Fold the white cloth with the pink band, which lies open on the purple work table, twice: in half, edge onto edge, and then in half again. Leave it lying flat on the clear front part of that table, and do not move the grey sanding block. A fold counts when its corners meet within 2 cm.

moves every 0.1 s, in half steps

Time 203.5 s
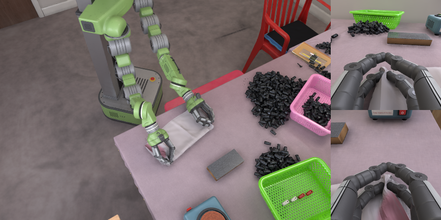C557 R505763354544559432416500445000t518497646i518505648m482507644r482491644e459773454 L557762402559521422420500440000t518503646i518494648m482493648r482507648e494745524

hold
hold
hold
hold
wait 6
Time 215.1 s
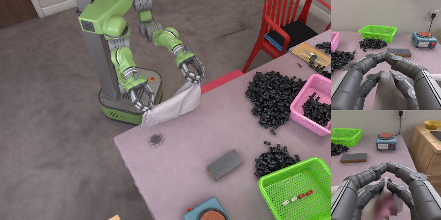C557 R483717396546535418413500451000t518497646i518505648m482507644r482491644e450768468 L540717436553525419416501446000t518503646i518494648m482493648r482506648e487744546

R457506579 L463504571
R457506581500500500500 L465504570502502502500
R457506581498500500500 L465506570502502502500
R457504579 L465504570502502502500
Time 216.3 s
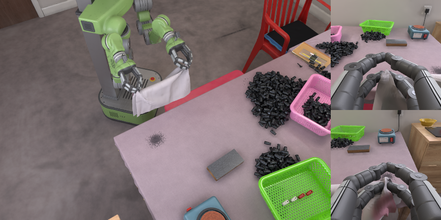C557 R470719421546534418413500451000t518497646i518505648m482507644r482491644e441774480 L529719457550527418414500449000t518503646i518494648m482493648r482506648e483760556

hold
hold
L500500500
hold
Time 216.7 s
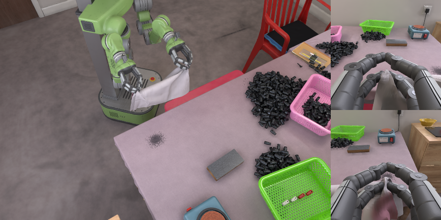C557 R470719421546534418413500451000t518497646i518505648m482507644r482491644e441774480 L529719457550527418414500448000t518503646i518494648m482493648r482506648e483760556

hold
hold
hold
hold
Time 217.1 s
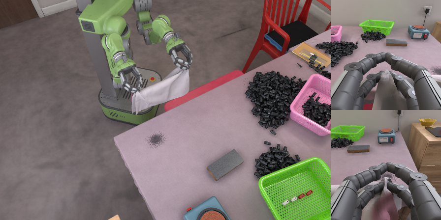C557 R470719421546534418413500451000t518497646i518505648m482507644r482491644e441774480 L529719457550527418414500448000t518503646i518494648m482493648r482506648e483760556

hold
hold
hold
hold
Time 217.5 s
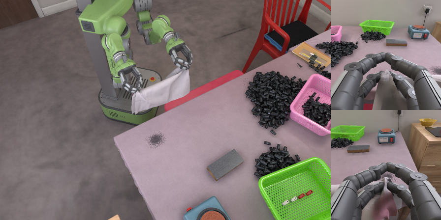C557 R470719421546534418413500451000t518497646i518505648m482507644r482491644e441774480 L529719457550527418414500448000t518503646i518494648m482493648r482506648e483760556

hold
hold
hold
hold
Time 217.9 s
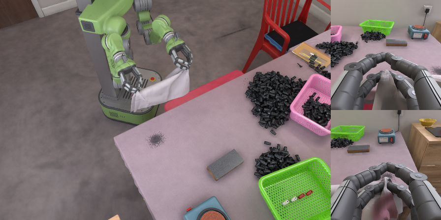C557 R470719421546534418413500451000t518497646i518505648m482507644r482491644e441774480 L529719457550527418414500448000t518503646i518494648m482493648r482506648e483760556

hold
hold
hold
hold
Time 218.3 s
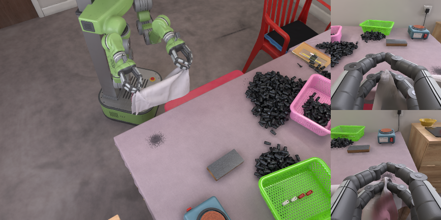C557 R470719421546534418413500451000t518497646i518505648m482507644r482491644e441774480 L529719457550527418414500448000t518503646i518494648m482493648r482506648e483760556

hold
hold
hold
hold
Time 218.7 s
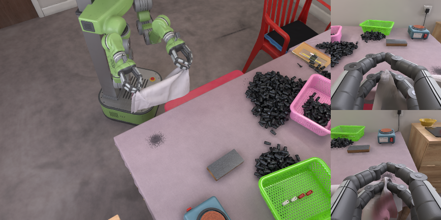C557 R470719421546534418413500451000t518497646i518505648m482507644r482491644e441774480 L529719457550527418414500448000t518503646i518494648m482493648r482506648e483760556

R498530502 L498530502
R498562500 L498562502
R504578494 L504578494
R510570484 L510570484
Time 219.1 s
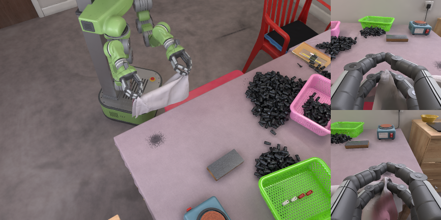C557 R470731420546534418413500451000t518497646i518505648m482507644r482491644e441783483 L530731456550527418414500449000t518503646i518494648m482493648r482506648e482766559

R520556464504498502500 L516558470500498500500
R527542448508498504500 L521542458500496500500
R533532440508498506500 L525528450500494500500
R535526438508500504500 L527526448
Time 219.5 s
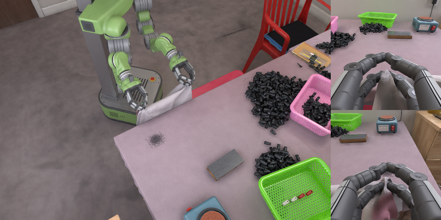C557 R476740408546539420413499450000t518497646i518505648m482507644r482491644e444788483 L535740446552528419416500446000t518503646i518494648m482493648r482506648e483769556

R535522438508500504500 L527524448500496498500
R535520438506498504500 L527524448498496498500
R533522438506498504500 L525524448498496498500
R533524438508498504500 L525526450498496498500
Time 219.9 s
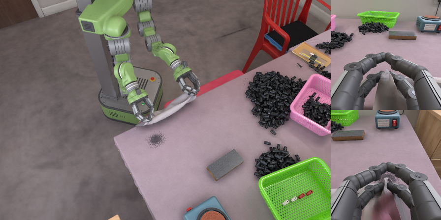C557 R484745395545545423414500449000t518497646i518505648m482507644r482491644e448787476 L540745435554527421417501444000t518503646i518494648m482493648r482506648e485767549

R533526438510498506500 L525526452496496498500
R533526438508496506500 L525528452496496498500
R533526438508496506500 L523528452496496498500
R533526438508496506500 L523528452
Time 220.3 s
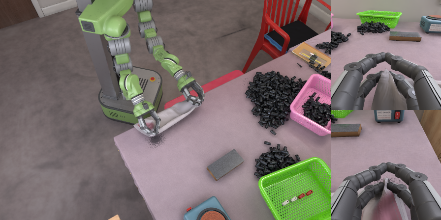C557 R490751383545552427415500447000t518497646i518505648m482507644r482491644e451784469 L545751426557525422419500442000t518503646i518494648m482493648r482506648e487765543

R535526438508498506500 L523528452496498498500
R533526440508498506500 L525526454496496496500
R529520444508496506500 L521522458
R527514450508496504500 L519516462498498498500
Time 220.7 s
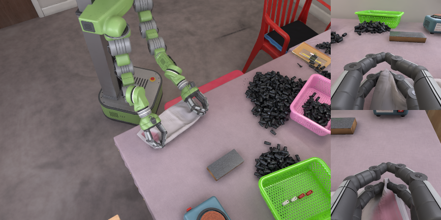C557 R497758369544559433417499445000t518497646i518505648m482507644r482491644e455779461 L550757414559523422420501440000t518503646i518494648m482493648r482506648e490761536

R525508456508496504500 L520512466
R523506460508496506500 L518510468498500498500
R523504460508496506500 L518508468
R523506460508496506500 L518508468
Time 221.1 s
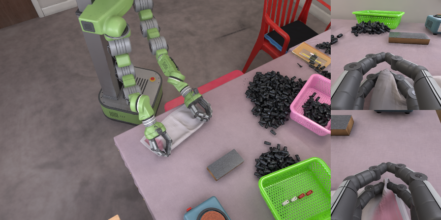C557 R503760360544565438418500442000t518497646i518505648m482507644r482491644e458773453 L555760407559521422420501439000t518503646i518494648m482493648r482506648e492754529

R521506462506496506500 L518504470498500500500
R520504466506498506500 L516504472
R514500478504498504500 L510502482
R506498492e508500482 Le506462492
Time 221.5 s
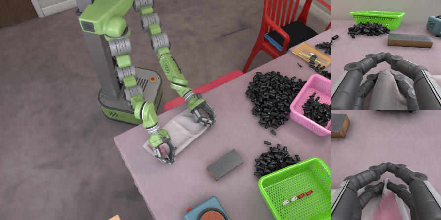C557 R507761354542570442419499441000t518497646i518505648m482507644r482491644e461766447 L558761401559521422420500439000t518503646i518494648m482493648r482506648e495743523

Re504510490
hold
hold
hold
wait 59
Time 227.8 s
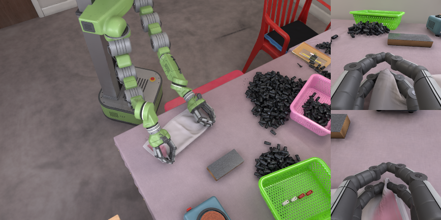C557 R507761354542569442419499441000t518497646i518505648m482507644r482491644e461767446 L558761401559521422420500440000t518503646i518494648m482493648r482506648e495742523

R498498502 L492498510
R496498504 L484498518502500500500e490542514
R494498506 L478498522502500502500
R494498506 L476494522502500502500
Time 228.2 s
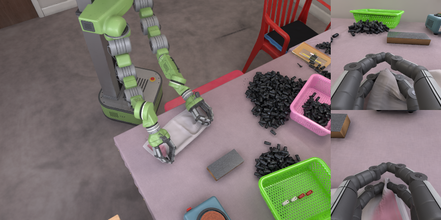C557 R506761354542569442419499441000t518497646i518505648m482507644r482491644e461767446 L555761404559522422420500440000t518503646i518494648m482493648r482506648e494748525

R494500506 L478498522502500502500
L482498520
R496498504 L488498514
L494498506500500500500
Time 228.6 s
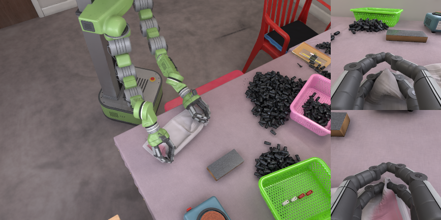C557 R505761355542569442419499441000t518497646i518505648m482507644r482491644e461768447 L552761407559524423420500440000t518503646i518494648m482493648r482506648e491753529

hold
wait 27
Rt500529480i500455463m500464474r500537474 Lt500470478i500544464m500545464r500455464
Rt500514491i500473482m500479489r500523488 Lt500485489i500526482m500527482r500473482
Rt500496499i500499496m500499500r500502500 Lt500504498i500501496m500502496r500498496
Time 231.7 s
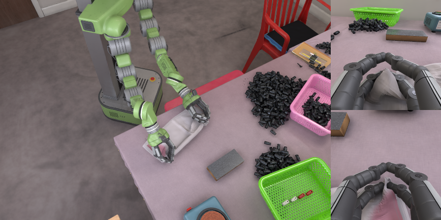C557 R505762355542569442419499441000t518495646i518505647m482507644r482491645e461768447 L552761406559524423420500440000t518504646i518495647m482493647r482506647e491753529

Rt500489501i500509499m500507503r500494502 Lt500511500i500491499m500492499r500508499
Rm500508503r500494502 Lt500509501m500491499r500509499
Rt500494501m500508502r500493502 Lm500491501r500509501
Rm500503500r500497501 Lm500497501r500504501
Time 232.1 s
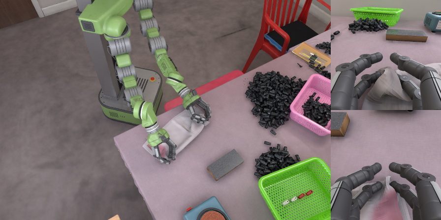C557 R505762355542569442419499441012t518486647i518514647m482515647r482485647e461768447 L552761406559524423420500440012t518514646i518486646m482484646r482515646e491753529

Lr500500501
Rt500495500i500505500m500504500r500496500 Lt500506500i500493500m500495500r500505500
Rt500491500i500509500m500508500r500492500 Lt500511500i500489500m500491500r500510500
Lm500491500r500509500
hold
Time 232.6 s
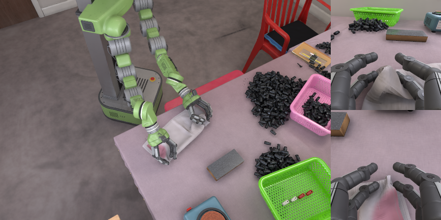C557 R505762355542569442419499441027t518478647i518521647m482521647r482479647e461768447 L552761406559524423420500440030t518524646i518477647m482477647r482523647e491753529

hold
hold
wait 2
R500490502 L498490504
R500480502 L496480506
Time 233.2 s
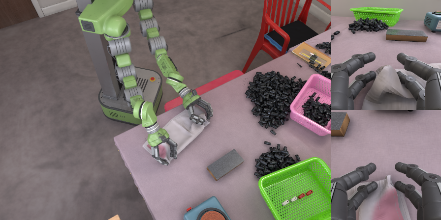C557 R505761355542569442419499441030t518477647i518523647m482523647r482477647e461768447 L552761406559524423420500440034t518525646i518475647m482475647r482525647e491753529

R498466502 L494468510
R498458504 L494458512
R486460512500502498500t500498500i500502500m500502500r500498500 L492456526502500502500
R464468528500506498500 L493462548506500506500
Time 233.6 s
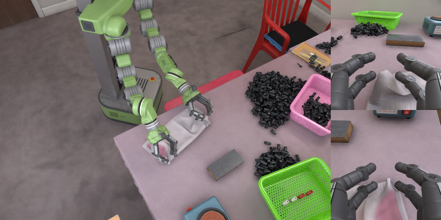C557 R505754355542569442419500441031t518476647i518523647m482523647r482477647e461764445 L551754409558525423420500440034t518525646i518475647m482475647r482525647e491751530

R445476541498508498500t500495500i500505500m500505500r500495500 L487474564510500508500t500503500i500497500m500497500r500503500
R437480547496508498500t500495500i500506500m500506500r500494500 L481484570510502508500
R435490547498508500500 L477496570510504506500
R433498543500508500500t500498500 L475504568510506506500
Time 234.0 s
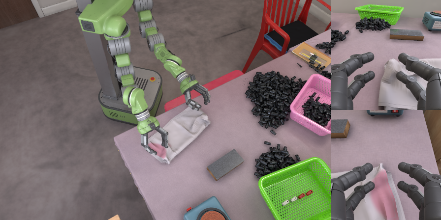C557 R494751363540567438416500445041t518471647i518528647m482528647r482472647e456768450 L548750421556532424420500441039t518528646i518473647m482473647r482527647e489756539

R435502543500508500500 L479504554510504506500
R433504543498510500500 L488502528
R446504533 L496498508
R472504516500504500500
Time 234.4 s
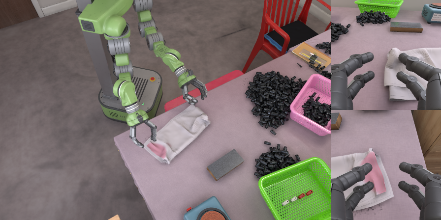C557 R480751372536566435413499451044t518470647i518530647m482530647r482470647e450772456 L545751429553537424418501443040t518528646i518472647m482472647r482528647e488759544

hold
hold
hold
R492510504502492500500 L468516492502498502500
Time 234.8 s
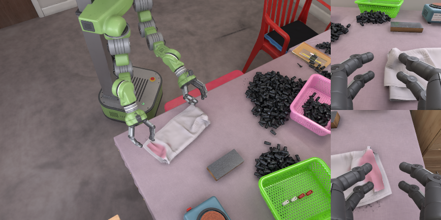C557 R479752372536567435413499451044t518470647i518530647m482530647r482470647e449773457 L545751429554537424418501442040t518528646i518472647m482472647r482528647e488759544

R486524506504486502500 L440534483
R484532504504486502500 L432544481504498502500
R488528504504488502500 L448538487502498502500
R494522504 L470534492502498502500
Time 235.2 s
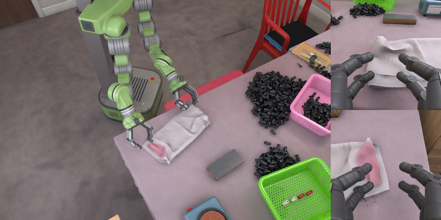C557 R477758373541569440417500444044t518470647i518530647m482530647r482470647e446775458 L533759426554540426419500441040t518528646i518472647m482472647r482528647e482761542

R498516504 L488530498
R498512502 L498520502
R498512502 L500514504
R498508502 L500506502
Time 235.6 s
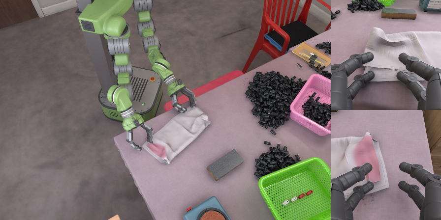C557 R477761373541569441418500443044t518470647i518530647m482530647r482470647e446777459 L532764425554540426419501441040t518528646i518472647m482472647r482528647e481763543

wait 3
Lm500499500
Lr500501500
hold
R500496500
hold
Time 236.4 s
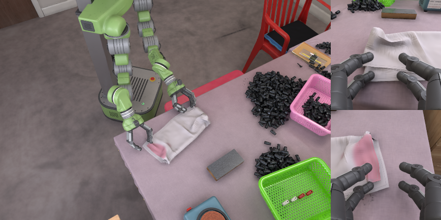C557 R477761373541569441418500443044t518470647i518530647m482530647r482470647e446777459 L532764425554540426419501441040t518528646i518472647m482473647r482528647e481763543

R500498502
hold
R500500502 Lr500501499
R500506502 Lm500498500
R500512502
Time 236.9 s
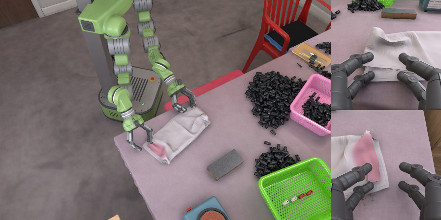C557 R477762373541569441418500443044t518470647i518530647m482530647r482470647e446778459 L532764425554540426419501441040t518528646i518472647m482472646r482528646e481763543

R500512502
R498510500
R494506498 Lr500500501
R488504494
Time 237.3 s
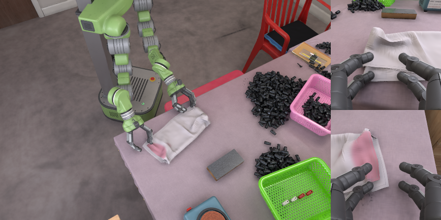C557 R476764373541569441418500443044t518470647i518530647m482530647r482468647e446779460 L532764425554540426419501441040t518528646i518472647m482472646r482528646e481763543

R486504490
R484504490r500503499 Lm500498501
R484504490r500505499
R484502490r500507499
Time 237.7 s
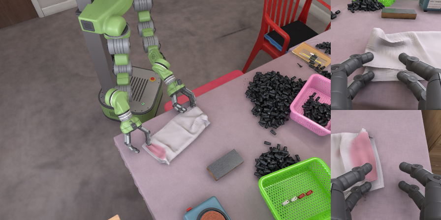C557 R474764371542569441418501443044t518470647i518530647m482530647r482465647e444778459 L532764425554540426419501441040t518528646i518472647m482472647r482528647e481763543

R488502492r500508499
Rr500508499
Rr500507499
hold
Rr500506500
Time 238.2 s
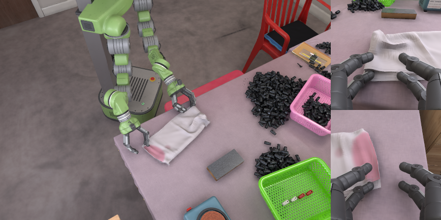C557 R473764370542569441418500443044t518470647i518530647m482530647r482471646e444778458 L532764425554540426419501441040t518528646i518472647m482472647r482528647e481763543

hold
hold
L500492504
L500480504m500499500
Rr500503500 L508472492
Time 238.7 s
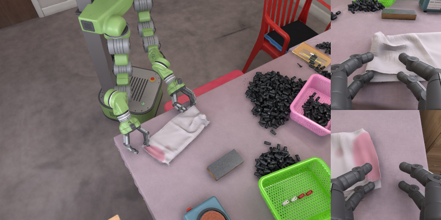C557 R473764370542569441418500443044t518470647i518530647m482530647r482472647e444778458 L532762425554541426419500441040t518528646i518472647m482471647r482528647e481763542

L518472476m500501500
Rr500502500 L526486464
L526498464
Rr500501500 L518512476
